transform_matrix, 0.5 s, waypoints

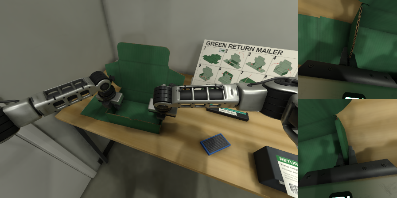R 455 -59 888, 37 -10 -92, -25 -97 0, 10. L 504 174 869, 20 -6 -98, -27 -96 0, 3. Base. Head 1 47. Camera 116 0 1350, 69 1 -73, 2 -100 0
right matrix: 0.893 -0.255 0.371 0.455 -0.236 -0.967 -0.097 -0.059 0.383 -0.001 -0.924 0.888; gripper: 0.010
left matrix: 0.943 -0.265 0.200 0.504 -0.260 -0.964 -0.055 0.174 0.207 0.000 -0.978 0.869; gripper: 0.003
base: 0.000 0.000 0.000
head: 0.018 0.819

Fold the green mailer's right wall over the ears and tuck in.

right matrix: 0.893 -0.271 0.360 0.456 -0.251 -0.963 -0.101 -0.058 0.374 0.000 -0.928 0.860; gripper: 0.000
left matrix: 0.941 -0.270 0.202 0.503 -0.262 -0.963 -0.066 0.175 0.212 0.009 -0.977 0.863; gripper: 0.000
